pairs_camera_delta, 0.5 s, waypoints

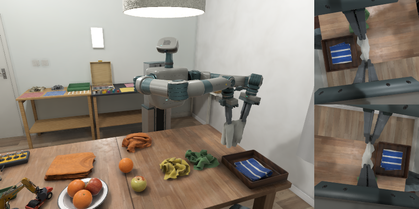R 448 108 1203, 17 92 36, 29 30 -91, 2. L 548 96 1233, -18 95 26, -29 -31 91, 10. Base. Camera 712, 0 -95 -32

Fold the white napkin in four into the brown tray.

R: position x=-2 y=-1 z=+1 rotation rx=-0.2 ry=+0.0 rz=+0.2 grip=-2 | L: position x=-1 y=-2 z=+2 rotation rx=+0.0 ry=+0.0 rz=-0.2 grip=-4 | base forward=+11 left=-1 turn_left=+0.5
